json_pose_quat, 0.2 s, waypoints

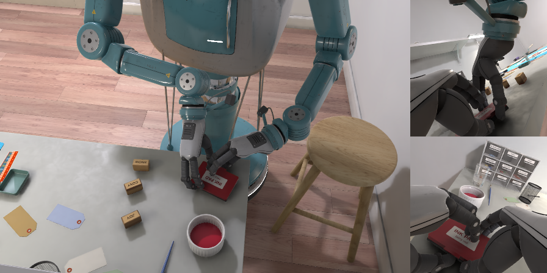R 415 138 21, 5 38 -92, 100 -5 3, 59, tips 15 14 124, 21 86 126, 4 91 125. L 398 162 32, 43 -51 -74, -71 32 -63, 32, tips 15 -23 124, 21 -70 125, 4 -70 125. Camera 901 338 755, -61 -25 -75, -40 92 1
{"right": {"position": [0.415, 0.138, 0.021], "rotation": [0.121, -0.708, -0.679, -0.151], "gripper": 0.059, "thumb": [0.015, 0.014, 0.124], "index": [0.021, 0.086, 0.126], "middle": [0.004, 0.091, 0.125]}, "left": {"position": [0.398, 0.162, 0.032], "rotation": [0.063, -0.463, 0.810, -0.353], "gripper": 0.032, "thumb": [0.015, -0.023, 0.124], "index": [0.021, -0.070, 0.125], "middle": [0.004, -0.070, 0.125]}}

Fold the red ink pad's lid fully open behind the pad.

{"right": {"position": [0.415, 0.138, 0.017], "rotation": [0.119, -0.708, -0.680, -0.151], "gripper": 0.044, "thumb": [0.017, 0.048, 0.115], "index": [0.020, 0.062, 0.123], "middle": [0.005, 0.074, 0.123]}, "left": {"position": [0.403, 0.161, 0.036], "rotation": [0.063, -0.462, 0.811, -0.353], "thumb": [0.015, -0.024, 0.124], "index": [0.021, -0.071, 0.125]}}
